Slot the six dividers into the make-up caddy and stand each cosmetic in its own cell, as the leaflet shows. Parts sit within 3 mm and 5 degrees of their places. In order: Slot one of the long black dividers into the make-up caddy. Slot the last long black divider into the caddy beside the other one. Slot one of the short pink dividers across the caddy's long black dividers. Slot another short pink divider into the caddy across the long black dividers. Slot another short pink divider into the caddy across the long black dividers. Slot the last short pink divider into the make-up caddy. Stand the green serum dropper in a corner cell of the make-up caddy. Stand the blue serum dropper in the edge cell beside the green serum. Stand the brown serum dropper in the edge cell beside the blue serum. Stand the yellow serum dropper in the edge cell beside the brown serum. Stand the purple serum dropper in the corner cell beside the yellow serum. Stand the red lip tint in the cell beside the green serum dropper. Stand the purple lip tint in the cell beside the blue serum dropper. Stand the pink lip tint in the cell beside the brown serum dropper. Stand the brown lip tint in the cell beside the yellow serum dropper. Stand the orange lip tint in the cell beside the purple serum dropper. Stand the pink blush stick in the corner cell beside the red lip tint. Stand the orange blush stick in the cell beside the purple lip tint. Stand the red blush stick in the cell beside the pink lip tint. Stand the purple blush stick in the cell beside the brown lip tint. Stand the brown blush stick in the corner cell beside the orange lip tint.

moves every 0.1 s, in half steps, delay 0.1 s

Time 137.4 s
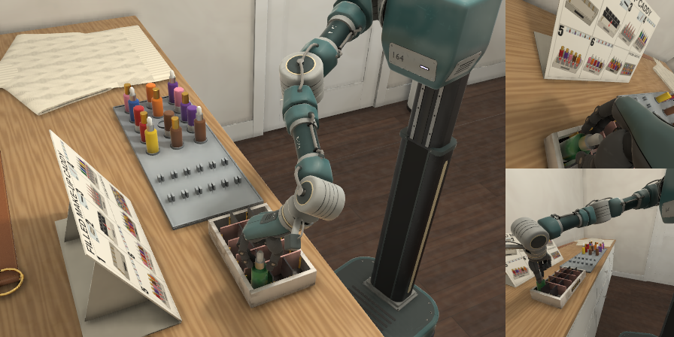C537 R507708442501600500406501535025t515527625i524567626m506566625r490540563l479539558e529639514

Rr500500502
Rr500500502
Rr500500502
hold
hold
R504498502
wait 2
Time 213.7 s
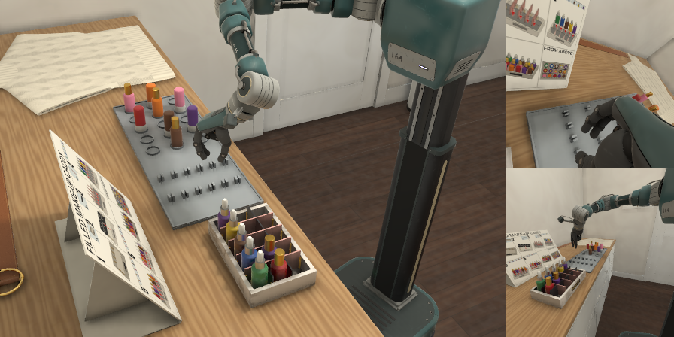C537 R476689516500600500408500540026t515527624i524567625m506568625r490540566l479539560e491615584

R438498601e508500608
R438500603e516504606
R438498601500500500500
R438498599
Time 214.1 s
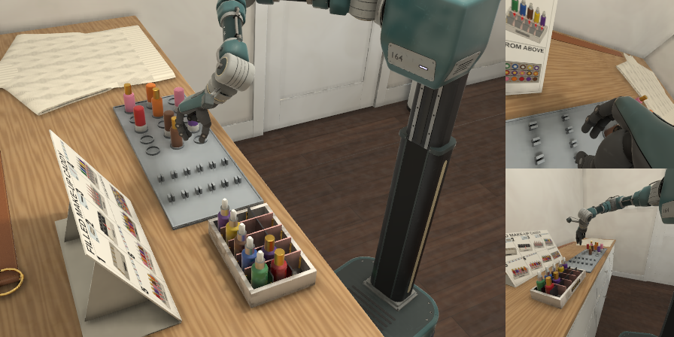C537 R463689537500600500408500540026t515527624i524567625m506568625r490540566l479539560e494615605

R438498599
R440500601
R438500601500500500500
R438498601e533498565
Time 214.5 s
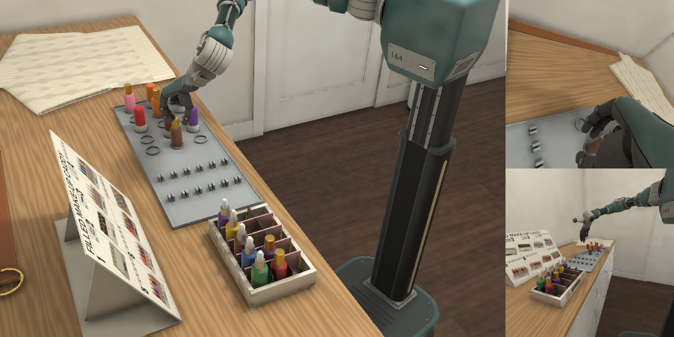C537 R450689557500600500408500540026t515527624i524567625m506568625r490540566l479539560e501616622

R438496599e531494559
R440498599
R440498601
R438498601
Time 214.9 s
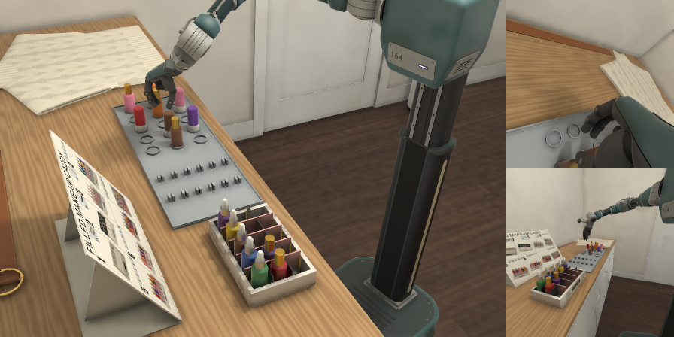C537 R437689577500600500408500540026t515527624i524567625m506568625r490540566l479539560e507615632

R438498601
R438498599500500500500
R440496599
R438496599
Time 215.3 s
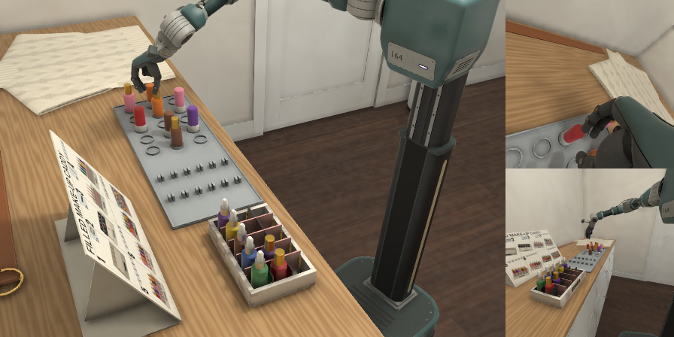C537 R424689598501600500408501539026t515527624i524567625m506568625r490540566l479539560e511616637

R438498601
R438500599
R440510597e478500476
R443522593500500500500
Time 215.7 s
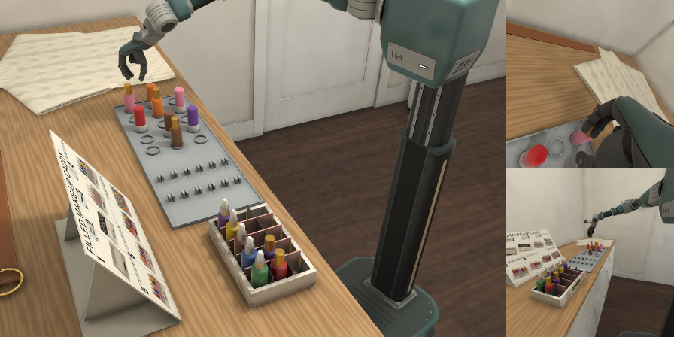C537 R411690618501600500408501539026t515527624i524567625m506568625r490540566l479539560e510617635

R453536577t500499500i500501500
R469552552500500502500
R486548526
R498526508
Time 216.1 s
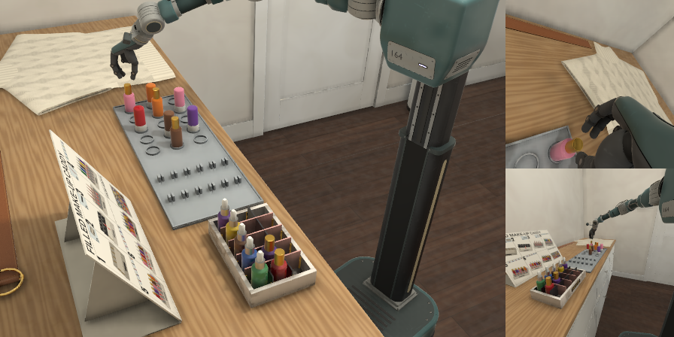C537 R403699631501600499408501539027t515526624i524568625m506568625r490540566l479539560e504621627

hold
hold
hold
hold
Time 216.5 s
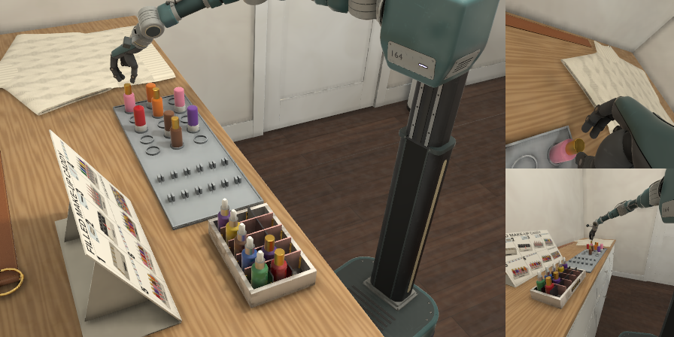C537 R403700631501600499408501540027t515526624i524568625m506568625r490540566l479539560e504621626

R508498496
hold
hold
hold
hold
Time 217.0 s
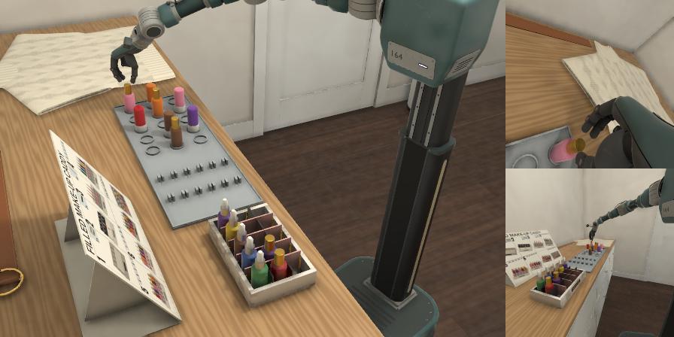C537 R403700631501600499408501540027t515526624i524568625m506568625r490540566l479539560e504621627

R506508498
R506520498500502500500
R506528498
R506524498t500502500i500499500m500497500
R506516498t500504500i500496500m500495500
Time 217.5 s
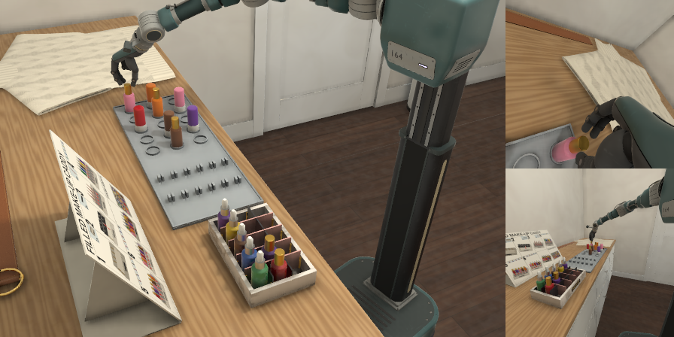C537 R403705631501600499408501540027t515526624i524568625m506568625r490540566l479539560e503623624

R506508498t500504500
Rt500504500i500496500m500495500
R506498498t500503500i500496500m500495500
Rt500503500m500495500
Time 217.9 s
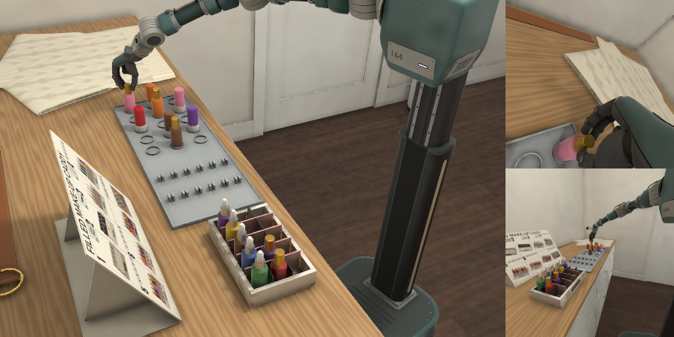C537 R403707631501600499409501540018t515530624i524563625m506562625r490540566l479539560e502624624

Rt500499500i500496500m500501500
Rt500503499i499500500m500498499
R508484498t501509498i499498499m500496498r500500498l500500498
R508460498t501514496i499496498m500493497r500500497l500500497
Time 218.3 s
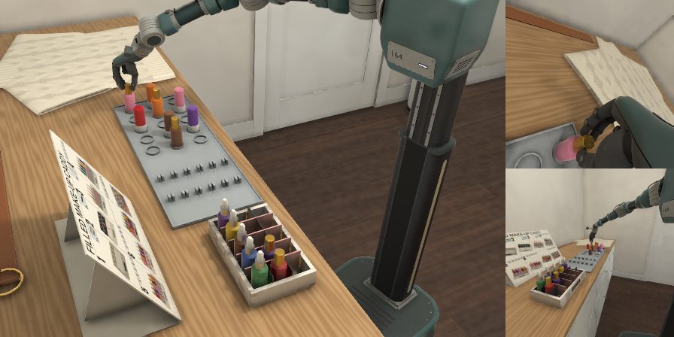C537 R403707631501600499409501540017t515530624i524562625m506561626r490540566l479539560e503624624

R512432490t501510498i499496499m500495498l501500497
R522410476m500494498r500500497l501500497
R537408455t500510497i499495498r500500497
R549420435t500512496i499494498m500493497l500500498
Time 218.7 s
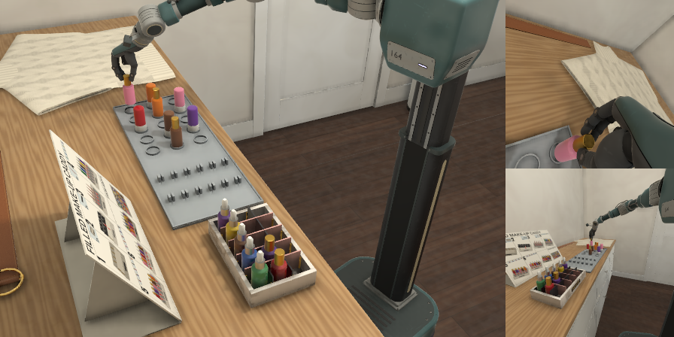C537 R405693628500600499409500540015t516531624i523562625m506560625r490540562l479539556e508617633

R555442417t500514496i499493498m500493497r500500497l500500498
R559460409l500501498
R564474403i499494498r500501497l500501498
R568482403l500501498
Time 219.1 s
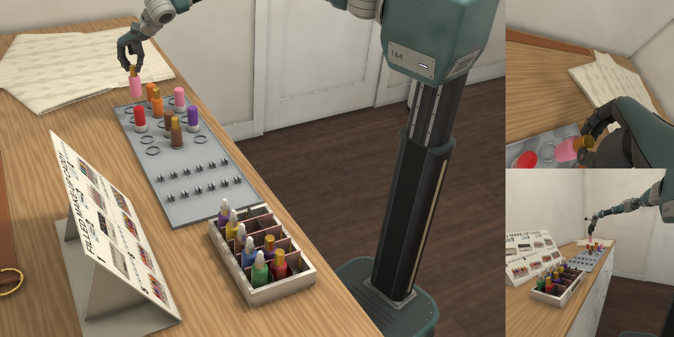C537 R416682611500600500408500540014t515532624i523562625m506560625r490540559l479540553e513615639

R568490401
R568496401r500501499l500501499
R568500399
R566500401
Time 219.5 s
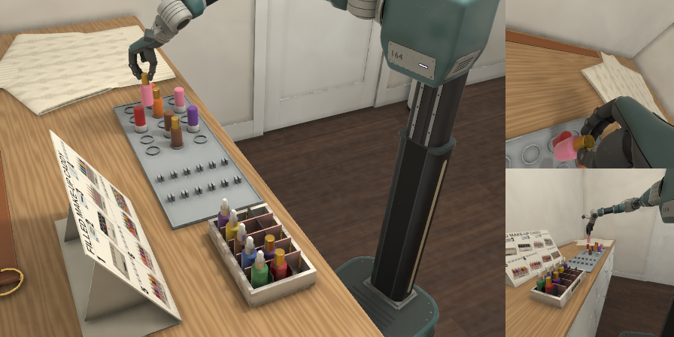C537 R429680592500600500408500540014t515532624i523562625m506560625r490541557l478541552e511615637

R566498401r499501499l500501499
R566498401
R568500401
R566500403
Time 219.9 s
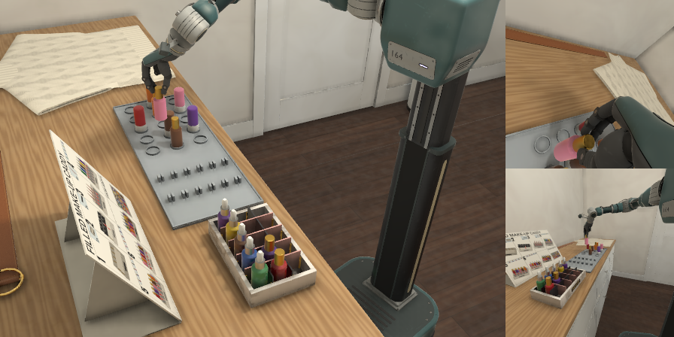C537 R441680572500600500408501540014t515532624i523562625m506560625r490542556l478542551e506616631

R566498403
R566498403
R568500401
R568498401
